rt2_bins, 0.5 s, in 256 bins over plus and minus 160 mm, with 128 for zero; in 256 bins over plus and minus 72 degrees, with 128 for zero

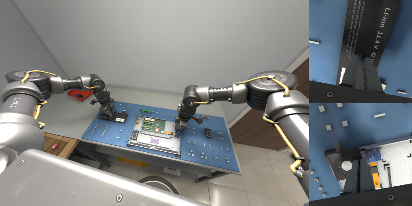R 490 -64 81, 0 0 -100, -100 -6 0, 3. L 497 445 57, 0 0 -100, 100 4 0, 13. Base. Head 14 48. Camera 127 20 692, 65 16 -74, 24 -97 0

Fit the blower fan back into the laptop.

0 120 175 113 128 128 128 255 128 128 128 128 128 128 225 128 128 128 128 128
